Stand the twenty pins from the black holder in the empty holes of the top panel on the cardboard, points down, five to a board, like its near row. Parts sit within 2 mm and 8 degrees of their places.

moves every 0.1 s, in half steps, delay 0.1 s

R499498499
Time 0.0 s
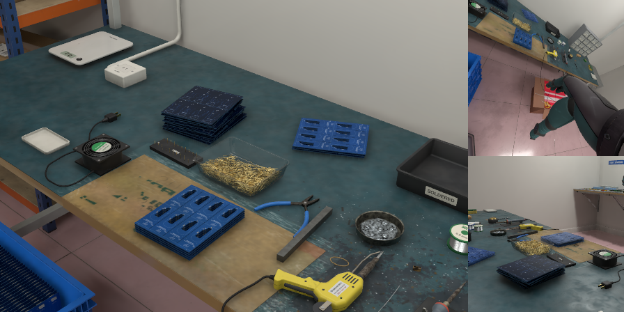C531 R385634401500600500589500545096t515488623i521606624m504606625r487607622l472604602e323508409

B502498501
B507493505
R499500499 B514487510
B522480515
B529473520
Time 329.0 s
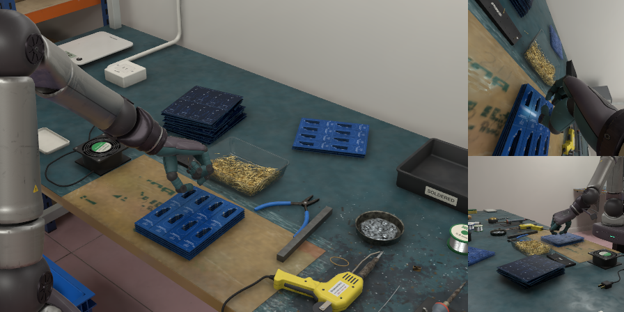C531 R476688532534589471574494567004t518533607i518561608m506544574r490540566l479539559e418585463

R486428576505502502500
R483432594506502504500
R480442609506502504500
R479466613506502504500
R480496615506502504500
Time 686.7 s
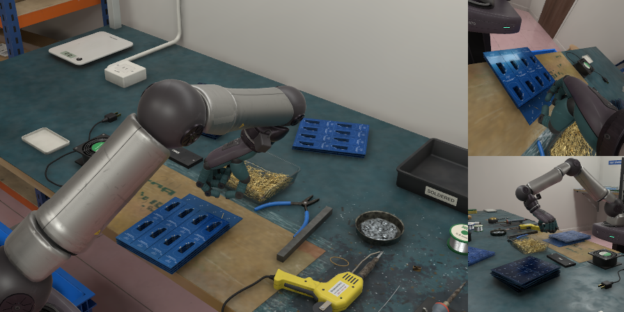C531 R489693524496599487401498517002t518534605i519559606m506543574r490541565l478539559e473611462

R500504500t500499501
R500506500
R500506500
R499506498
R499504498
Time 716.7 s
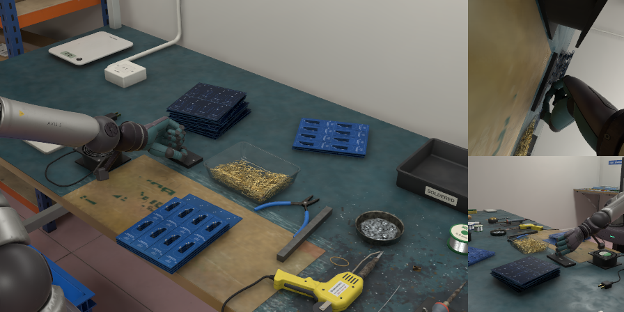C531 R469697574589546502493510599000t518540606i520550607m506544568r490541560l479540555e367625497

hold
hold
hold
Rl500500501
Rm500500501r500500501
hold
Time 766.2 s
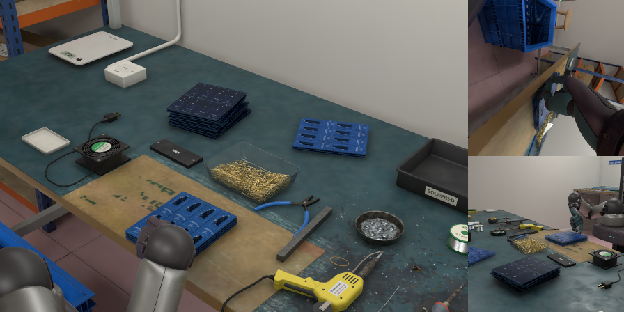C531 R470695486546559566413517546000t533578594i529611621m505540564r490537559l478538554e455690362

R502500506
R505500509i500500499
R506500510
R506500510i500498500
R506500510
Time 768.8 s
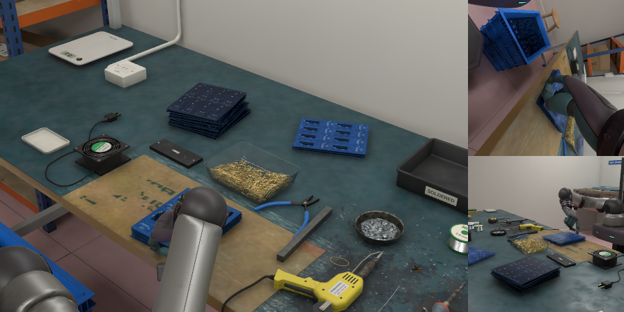C531 R473698487525591533418503557000t533578594i529610621m505540564r490537559l478538554e474665373

R501504497480510521500
hold
hold
hold
hold
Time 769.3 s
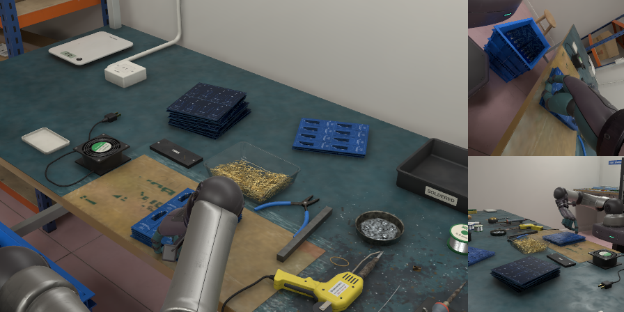C531 R473698486516596521421500561000t533578594i529610621m505540564r490537559l478538554e476661375

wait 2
R501502502
R501504504
R505504507e508508510
R504502509
R504500511
R505498513
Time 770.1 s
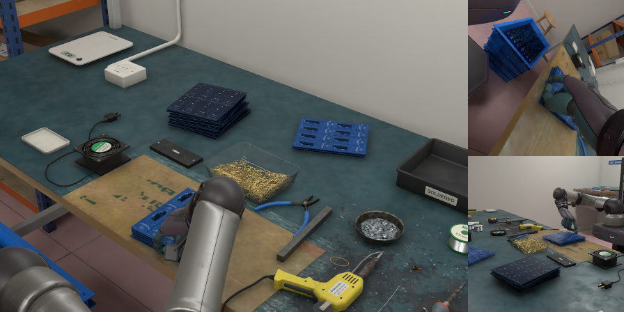C531 R474699487516596521421500561000t533578594i529610621m505540564r490537559l478538554e477662377

R507500512
R507500512
R504500511
R504500511
hold
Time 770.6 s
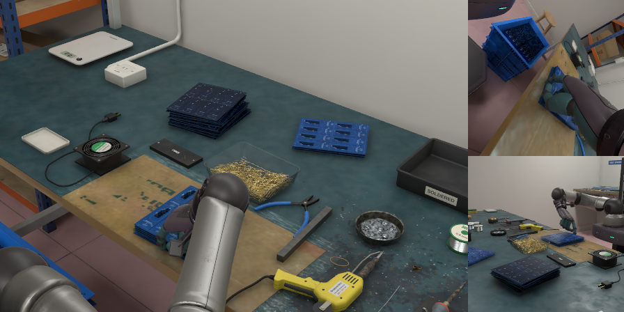C531 R476699490516596521421500561000t533578594i529610621m505540564r490537559l478538554e479662379

hold
hold
Ri498500501
hold
hold
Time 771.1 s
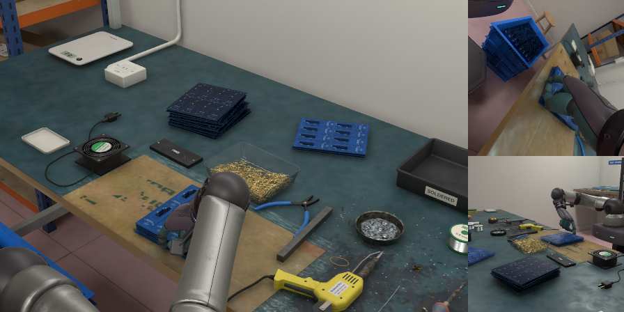C531 R476699490516596521421500561000t533578594i529611622m505540564r490537559l478538554e480662379

hold
R501500502i499499500
hold
R501500504
Ri499500500
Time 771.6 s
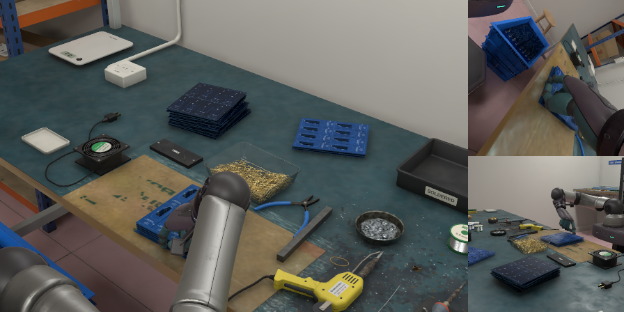C531 R476699490516596521421500561000t533578594i529610621m505540564r490537559l478538554e480662380

R497496499
R493494494i499499500
R493488492498504501500
R493484492496508500500
R493472494494514500500i501500500
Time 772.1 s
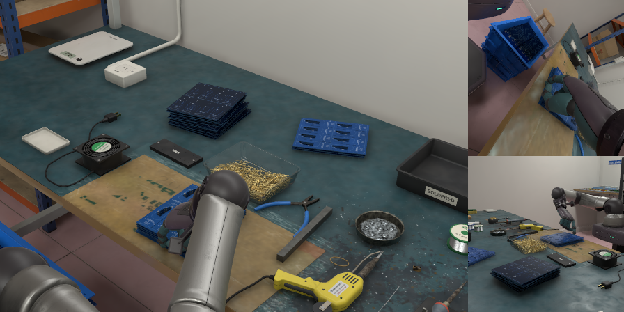C531 R475697489516597519423501563000t533578594i528609621m505540564r490537559l478538554e479660379

R493462494491520499500
R497448497489526498500
R501440504487532499500e487422509
R508438516485538499500e492414523
R515444527485540499500
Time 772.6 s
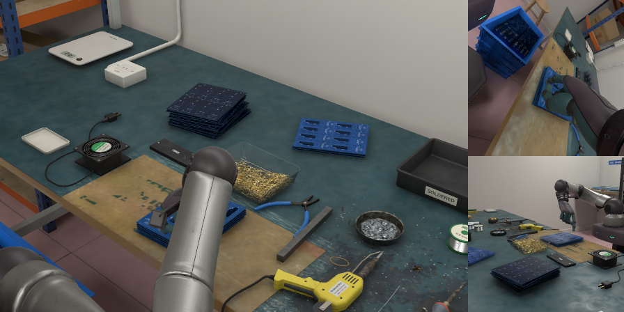C531 R476687489519598508436507577000t533578594i529609621m505540564r490537559l478538554e476646380

R519454538484540498500
R524464545484542498500
R526474550484542498500
R526480550484542498500
R526486552484540498500
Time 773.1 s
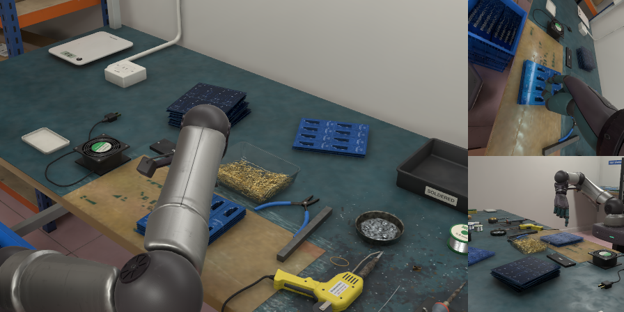C531 R482679499520597487466519592000t533578594i529609621m505540564r490537559l478538554e475625392

R525488553482540498500
R526494556482540498500e497438587
R524498557484540498500
R524504557484542498500
R523510555484542498500
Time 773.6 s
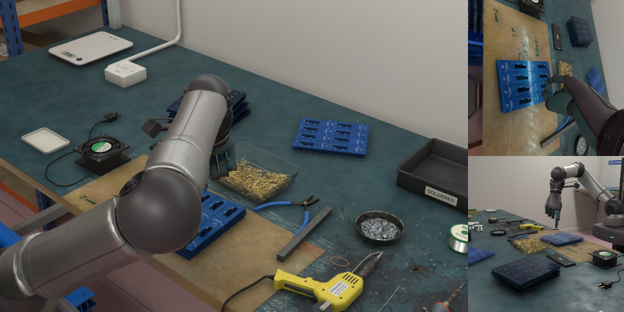C531 R487678510514595471492531595000t533578594i529609621m505540564r490537559l478538554e474611412

R521518554484542498500
R518528551483540496500
R510538543485538495500
R504546533486536497500e506498577
R497546520489532498500e508504559
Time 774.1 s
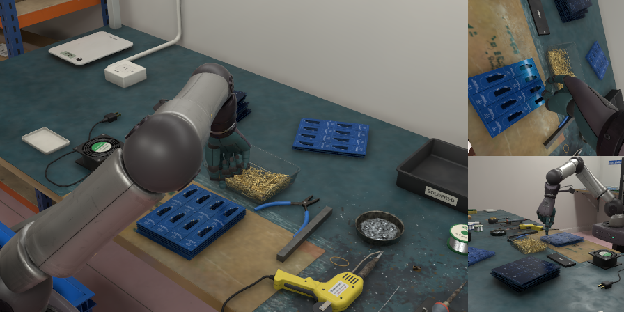C531 R490685520505590456521542588000t533578594i529609621m505540564r490537559l478538554e474606432

R494540511489528500500
R491530505493520498500
R492520501495512498500
R496510500497506499500
hold
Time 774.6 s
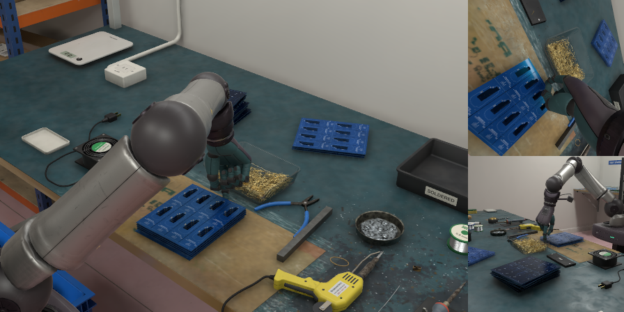C531 R488691521498587450534547581000t533578594i529609621m505540564r490537559l478538554e475607439

hold
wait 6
R497498497
hold
hold
hold
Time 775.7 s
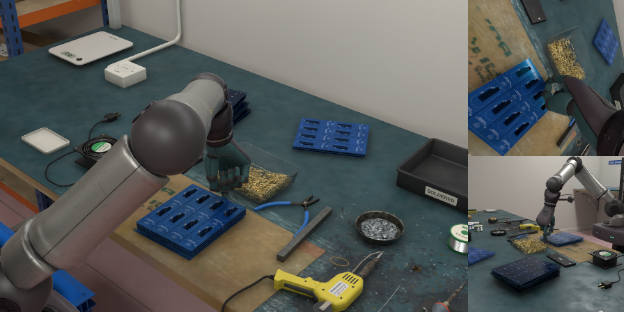C531 R488691521498587450534547581000t533578594i529609621m505540564r490537559l478538554e475607439

hold
R499502498
R499506498
R499506496
R496502495
R495500493i500501500
R495500493
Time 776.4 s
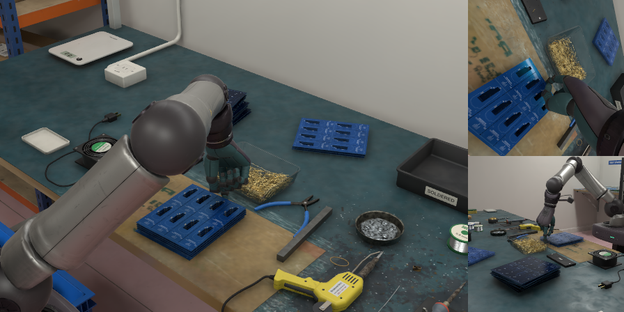C531 R488692521498587451534547582000t533578594i528610621m505540564r490537559l478538554e474607438

R495500493
hold
R496502495i501499500
hold
hold
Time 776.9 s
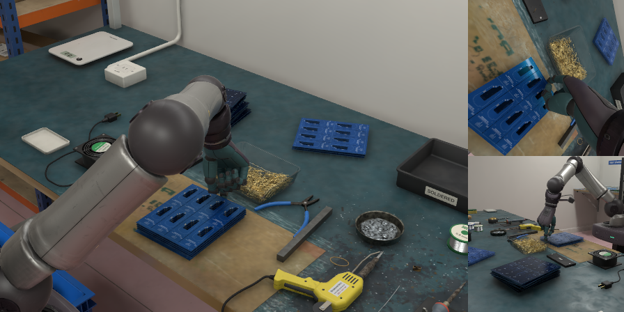C531 R487692520498587451534547582000t533578594i528611621m505540564r490537559l478538554e474606438

Ri501498501
Ri501497501
hold
hold
R500500500i501497501
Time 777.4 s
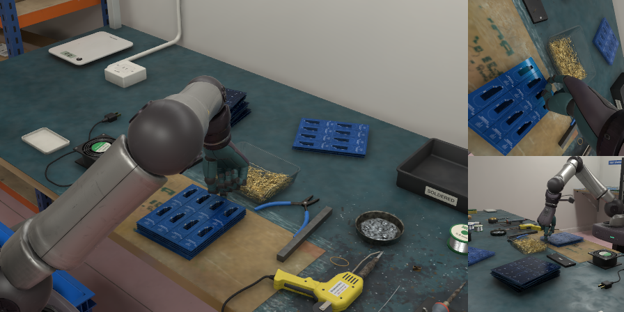C531 R487692520498587451534546582000t533578594i528611621m505540564r490537559l478538554e474606438

R503500501
R503498501
hold
R499498498
R497498497
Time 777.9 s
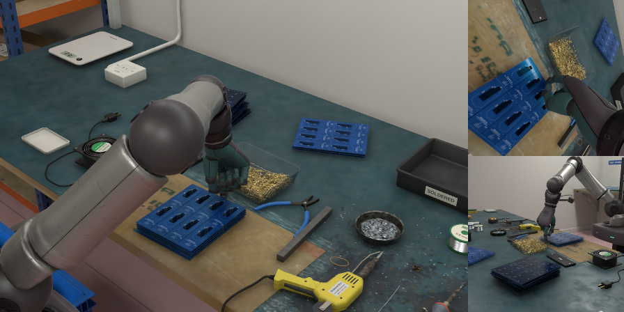C531 R488692520498587451534547581000t533578594i529609621m505540564r490537559l478538554e474606438

R496498495
R496498495
hold
hold
hold
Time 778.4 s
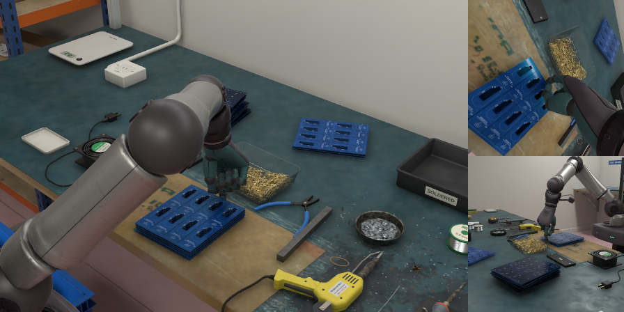C531 R487692520498587450534547581000t533578594i529609621m505540564r490537559l478538554e474606438

hold
Ri500499500
Ri499500500
hold
hold
R499498496
Ri500501500
hold
hold
R497500499i500499500
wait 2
R499498496
hold
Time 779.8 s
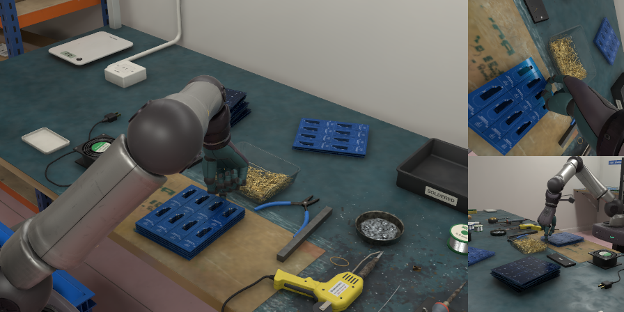C531 R487692520498587450534547581000t533578594i528610621m505540564r490537559l478538554e474606438

hold
R497498497
hold
Ri501499501
Ri501498501
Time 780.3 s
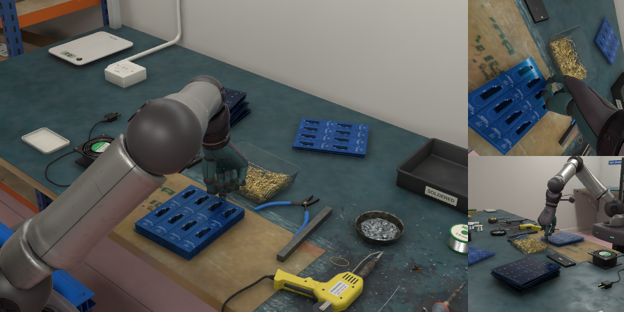C531 R487692519498587450534547581000t533578594i529611621m505540564r490537559l478538554e473606437

hold
hold
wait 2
R501496502
R504492505i500499500
R502480506
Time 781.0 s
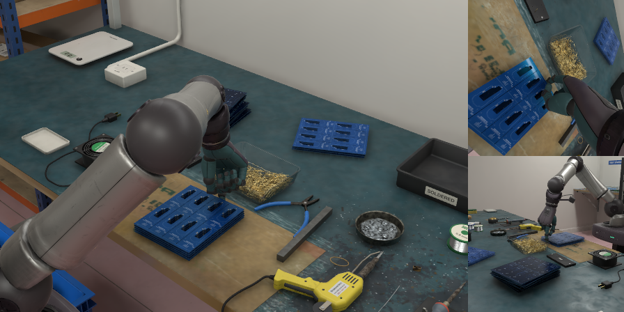C531 R487691520498587450534547581000t533578594i529609622m505540564r490537559l478538554e473606438

R499468503i499501500e497498497
R493448505e490492495
R491434510e487488499
R485428517
R480432521
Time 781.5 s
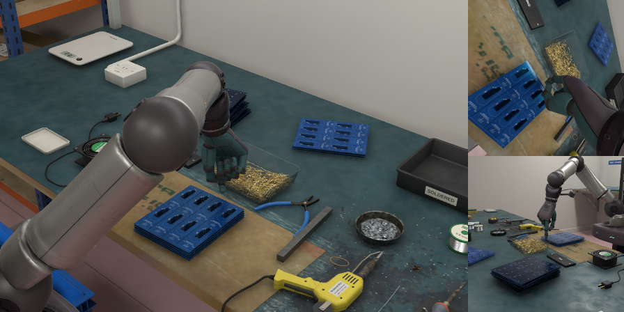C531 R486680522498587451534547581000t533578594i528610622m505540564r490537559l478538554e471604438

R479448519
R483462513
R491480505
R496490501
hold
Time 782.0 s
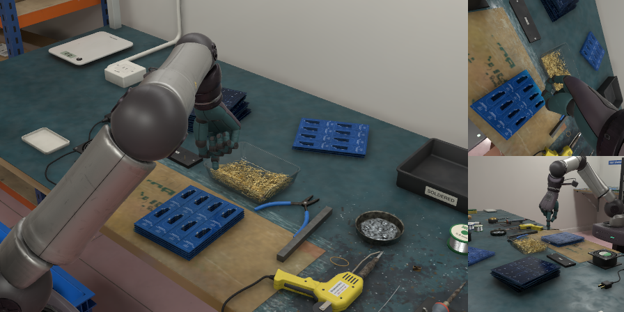C531 R483673525498587451534547581000t533578594i528610622m505540564r490537559l478538554e469601440

hold
hold
Rt500494508i498500500
Rt497472524i494498501m500501503r500501501
Rt490436532i491497502m501502507r500500502l500500501
Rt487426521i491496502m501501507r500501505l501501503
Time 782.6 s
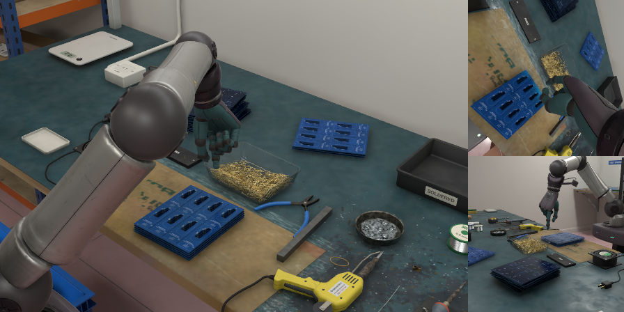C531 R483673525498587450534547581009t530551619i523609623m506541567r490538560l478538555e469601440

Rt486438505i493497501m501501506r500501504
Rt491465496m500502504l501500502
Rt495485496r500501501l500500502
Rr500501501
Rr500501501
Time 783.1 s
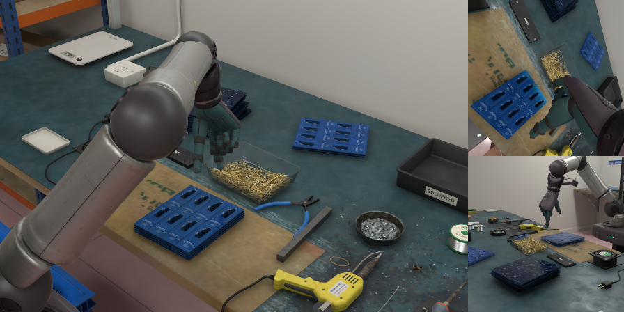C531 R483673525498587450534547581072t515488623i516606624m506543574r490539564l478538558e469601440

Rr500501501l500501501
R499490503t499512502i499486502r500501502
R494462513t499515502i499482499
R490434525t500513501i500485496e493496520
R487414533i500487485e489494528
R486410535i501489484e490496534
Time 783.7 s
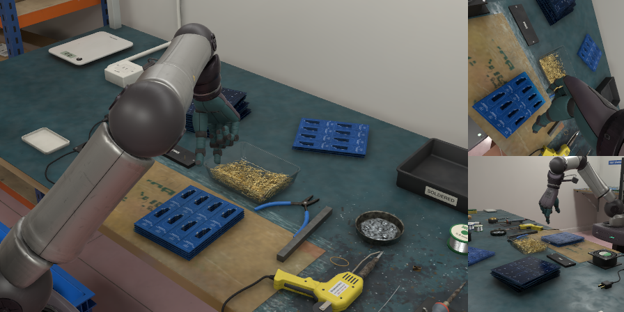C531 R482666528498587451534547581047t515503627i515587622m506544574r490540566l478539559e467601442

R485408534t500500497i501490489e487494537
R488418530t500506493i501490496e488496537
R492446518t501511485i502489500e492498524
R497474508t501511484i502488500
Rt501509489i501495500
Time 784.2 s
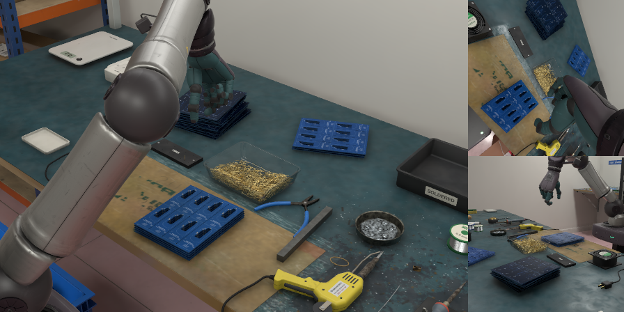C531 R480650534498587451534547581028t516513614i517568608m506544574r490540566l478539559e465600449

Rt500509495i500495500
Rt501511499i500497500
Rt501510499
Rt501509500
R498502501t500501499i501495498m500500499r500500499l501500499
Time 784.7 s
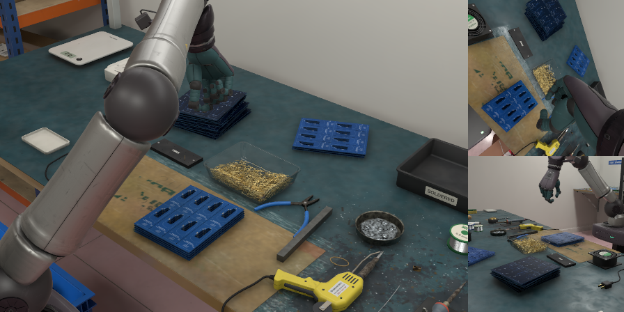C531 R480649534498587450534547581010t517528607i518562608m506544574r490540566l478539559e465600449

R496510506499502498500t500501500i500499500m500500501l501500500
R493520516499504498500t500502500m500500501
R490532525499508496500e489498528
R487542533500512494500t500503498i500497498m500500499e482496537
R483552541498514490500t500501500i500501500m500500499e474494544
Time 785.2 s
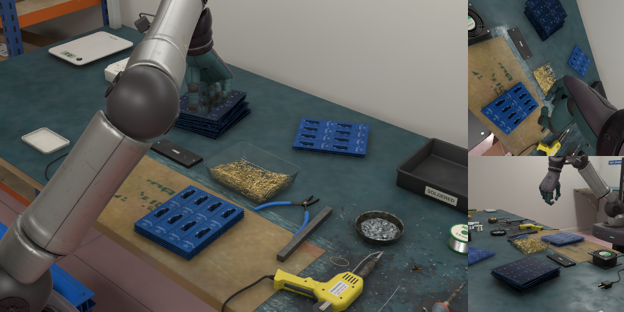C531 R479653537498586450537547580005t517532607i518560608m506543575r490540566l479539559e464600453

R479558545499514487500t500501500i500501500e471496552
R478564549501516485500m500500501e465496559
R477568552504518481500e457494561
R477568552505518481500e451494562
R477566552507518478500e445494562
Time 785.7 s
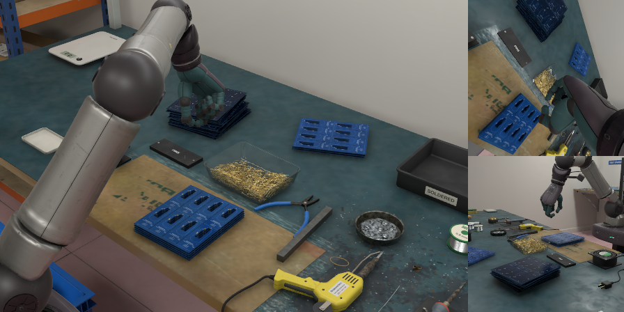C531 R474667548501586450551543574004t517533606i518561608m506543575r490540566l479539559e456599466

R476560550510518477500e438494560
R477552547512518476500e432494556
R481542546516516475500e429494549
R484532543519514476500e427494543
R486522542520512475500e426494537
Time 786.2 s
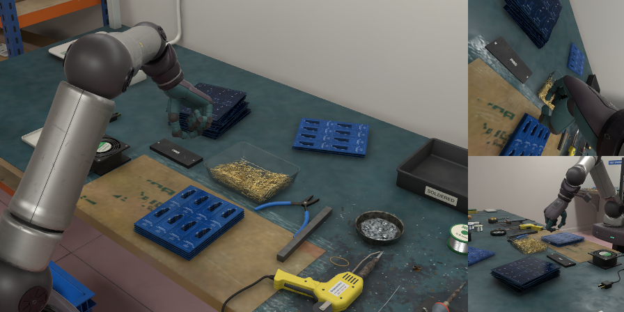C531 R470679560510589456567527569004t517533606i518561608m506543575r490540566l479539559e441598478

R487512537521510477500e429494532
R488504535522510479500e433496526
R490498530521508483500e436496518
R491492527520506486500e443498513
R492488523518504486500e450498510
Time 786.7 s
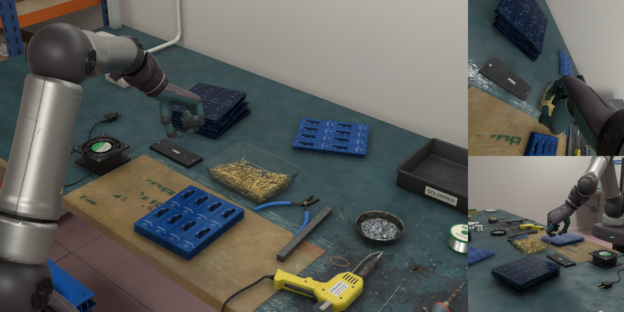C531 R468682568521593469575505566004t517533606i518561608m506543575r490540566l479539559e427597483

R492486518517502487500e460498507
R494488513512502491500e470498505
R497492508509502495500e480500503
hold
hold
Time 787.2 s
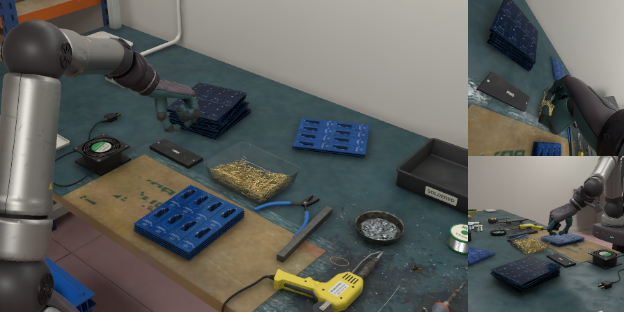C531 R467680573527594477576493564004t517533606i518561608m506543575r490540566l479539559e421596484

R499498498
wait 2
R499514498
R499532498
R499554496
R499566496
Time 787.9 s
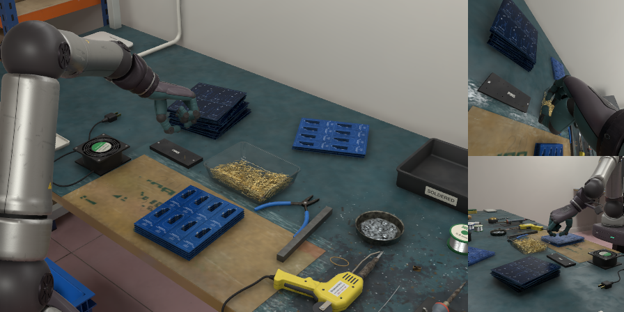C531 R467683573527594478576493564004t517533606i518561608m506543575r490540566l479539559e420597486

R498568494
R499558496
R499542496
R499526496
R499514496
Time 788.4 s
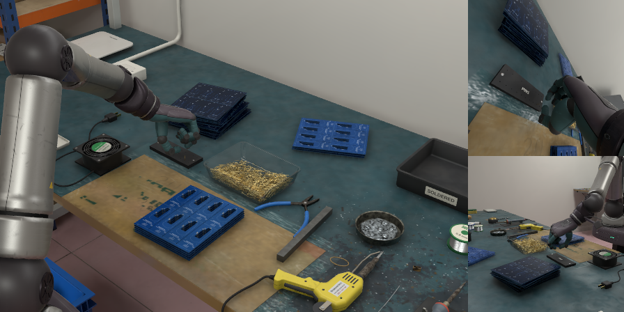C531 R466696572527594478576493564004t517533606i518561608m506543575r490540566l479539559e420601490

R499504498
hold
hold
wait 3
R504504499
R506508500
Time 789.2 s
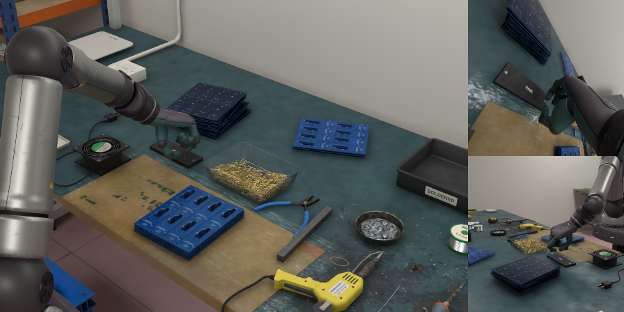C531 R466698573527594478576493564004t517533606i518561608m506543575r490540566l479539559e420601491

hold
hold
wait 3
Rt500505500i500495500
hold
Ri500495500
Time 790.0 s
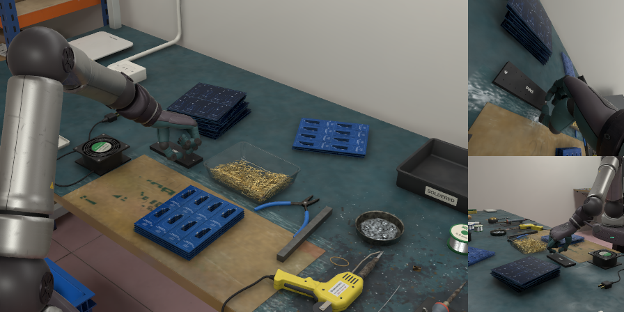C531 R467698573527594478576493564000t517537606i518557608m506543575r490540566l479539559e420602491

Ri501495500
Ri501495500
Rt500501500
Rt500503500
Rt500504500
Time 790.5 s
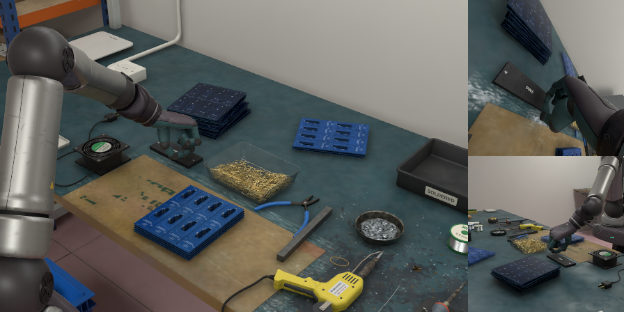C531 R467698573527594478576493564000t517539606i519552608m506543575r490540566l479539559e420602491

Rt500502500
Rt500502498i500496498m500500498r500500499l500500499
Rt501503497i501494496m500500497r500500498l500500498
Rt502509494i502489493m500500497r500500497l500500497
Rt502515490i503486490m500500497r500500497
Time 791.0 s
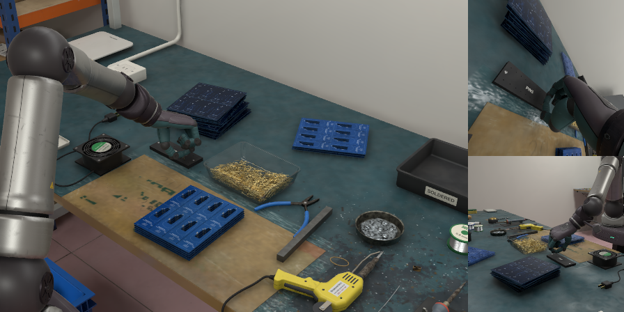C531 R467698573527594478576493564000t518540606i520551608m507543572r490540563l479539557e420602491

Rm500500497r500500497l501501498
R499496498m500500497r500500497l501501498
R499492498m500500497r500500497l501501498
Rm500500497r500500497l500500498
hold
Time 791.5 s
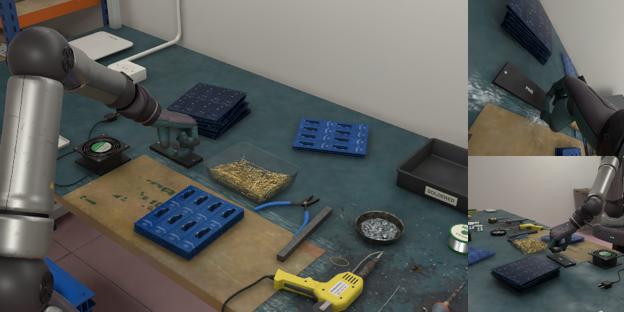C531 R467698573527594478576493564000t517540606i519551608m507544567r491540559l479540554e420601491

R501496497m500500497r499501498l500500498
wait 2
Rm500501498r500501499l500501499
hold
R499496498
R499494498r500501499l500501499
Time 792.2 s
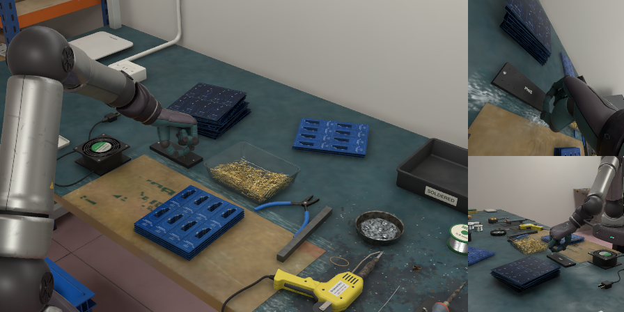C531 R467697573527594478576493564000t517540606i519551608m507545563r490542557l478541552e420601491

R499492498
R499490498
R499488498
R500484496
R500478496
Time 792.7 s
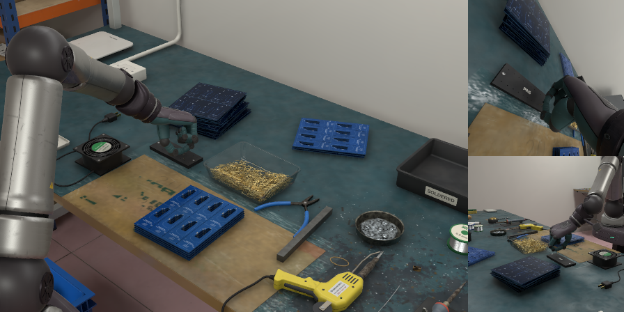C531 R467696573527594478576493564000t517540606i519551608m507545563r490542556l478542551e420601490

R503470492501498502500
R508454482
R514442465
R527438432498498501500
R538448404
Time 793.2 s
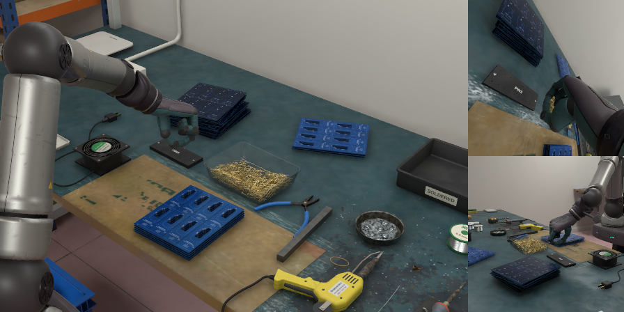C531 R468687569527594478576493565000t517540606i519551608m507545563r490542556l478542551e420595482

R549466383499498503500
R552488373499498503500
R554508372497496503500
R551524377
R543534395
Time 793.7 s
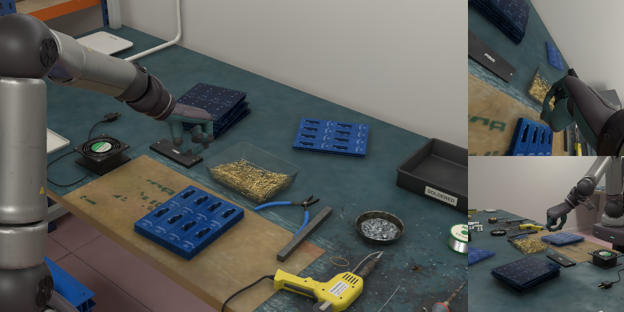C531 R479683544526594478574495567000t517540606i519551608m507545563r490542556l478542551e421586463

R532540417498498501500
R520538445
R511532468
R505520485
hold
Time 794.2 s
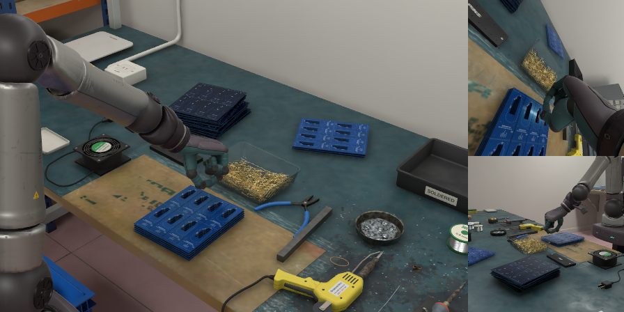C531 R485691530526594477574496568000t517540606i519551608m507545563r490542556l478542551e421586461

hold
hold
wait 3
R497500486497500497500
R494500474495500493500
R492502469493500492500
